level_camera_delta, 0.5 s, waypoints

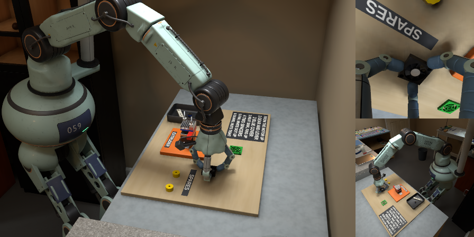R 75 701 910, 1 100 3, 26 -3 97, 40, tips 0 -26 133, 28 13 133, -25 10 132. Base. Camera 717, -1 49 87, 100 3 0

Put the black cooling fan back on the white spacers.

R492425522500500500485t500506497i481494491m519497490 B500500500
